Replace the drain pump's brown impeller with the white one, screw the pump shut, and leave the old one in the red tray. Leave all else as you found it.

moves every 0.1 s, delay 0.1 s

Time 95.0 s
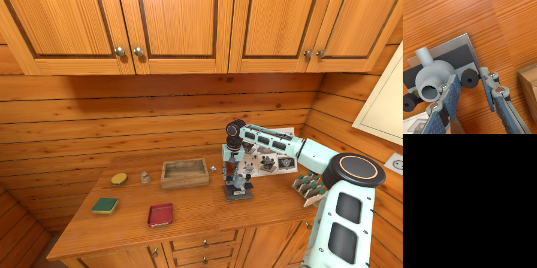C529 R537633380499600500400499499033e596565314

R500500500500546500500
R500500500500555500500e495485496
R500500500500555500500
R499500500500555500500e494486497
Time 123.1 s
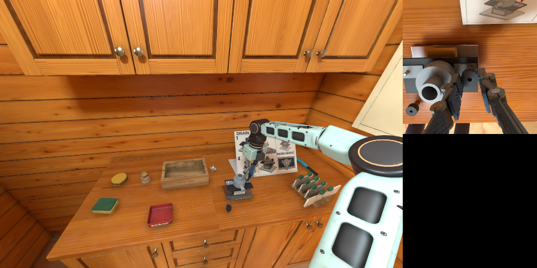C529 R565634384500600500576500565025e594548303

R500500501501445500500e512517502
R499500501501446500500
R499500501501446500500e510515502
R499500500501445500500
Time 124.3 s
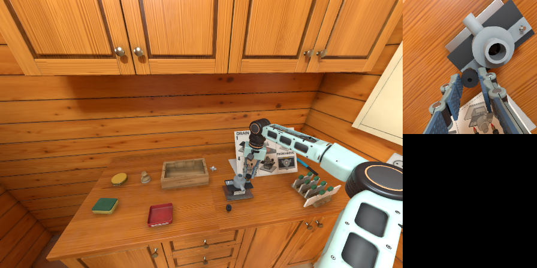C529 R565633384500600500402500520033e604565305

hold
R500500501500500500500
hold
R500500500
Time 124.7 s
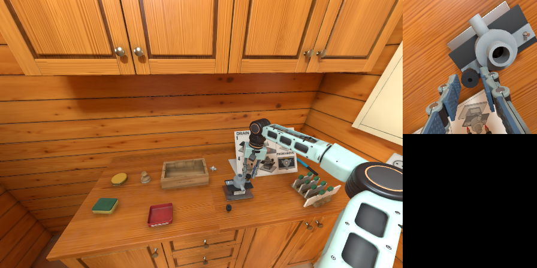C529 R565633384500600500402500519033e604565305

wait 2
R500500500500523500500e499498500
R500500500500546500500
R500500500500554500500e495488498
R500500500500554501500
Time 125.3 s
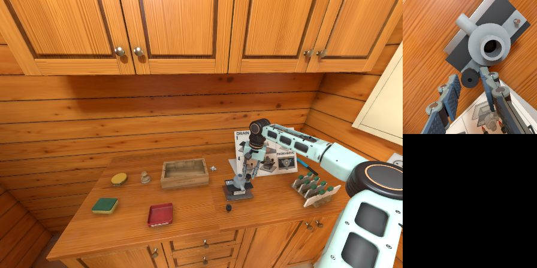C529 R565633384500600500426500567033e603562305

R500500500500554501500e495487497
R500500500500555500500
R500500500500555500500e493485498
R499500500500555500500
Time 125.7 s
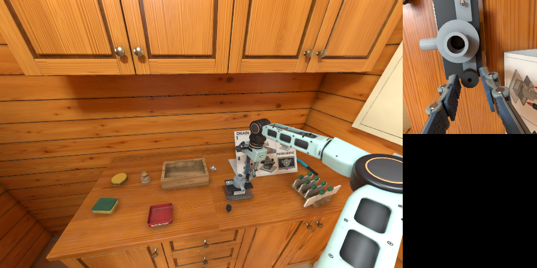C529 R564634385500600500488499599033e600555304

R500500500500554501500e492486498
R500500500500555500500
R500500500500555500500e490486498
R499500501500554501500
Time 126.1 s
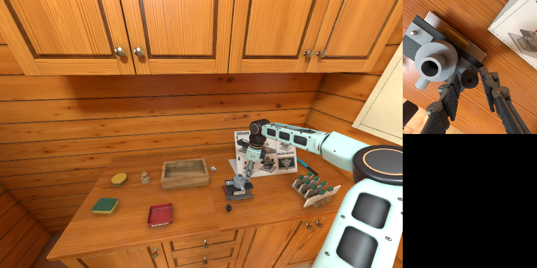C529 R564634385500600501572500570033e595549303

R500500500500555501500e489486499
R500500500500555500500
R500500500500555500500e487486499
R500500500500555500500
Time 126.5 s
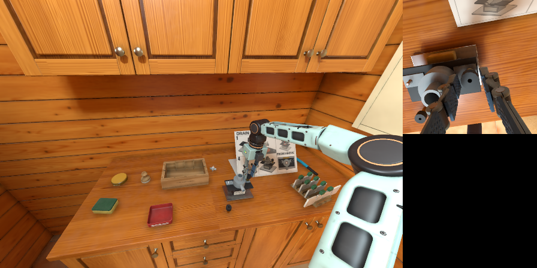C529 R564634384500600500600500505033e590543303

R500500500500555501500e486487500
R499501501500555500500
R500500500500555500500e486488500
R500499500500555500500
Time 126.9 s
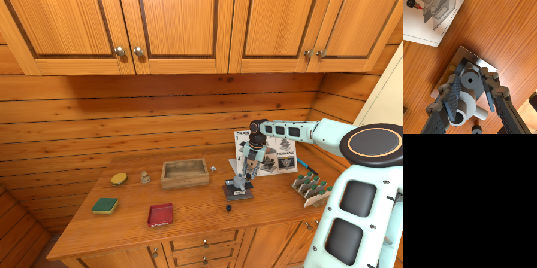C529 R564634385500600500572500430033e583537303

R500500499500555501500
R500500501501554500500e485490500
R500500500500555500500
R500500500500554500500
